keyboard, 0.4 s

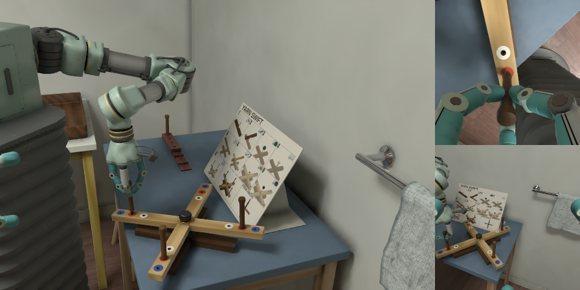R -324 309 558, 79 7 61, 54 39 -74, 142, tips 0 -82 147, 71 41 147, -71 41 147. L -223 569 947, 5 100 -2, 9 -2 -100, 7, tips 0 11 146, 10 -6 146, -10 -6 146. Base. Camera 1477, 1 42 91, 100 -2 0

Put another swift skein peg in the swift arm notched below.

L> a1 f12 l1 z3 thumb -1 -2 -2 index -3 2 -3 middle 4 1 -3
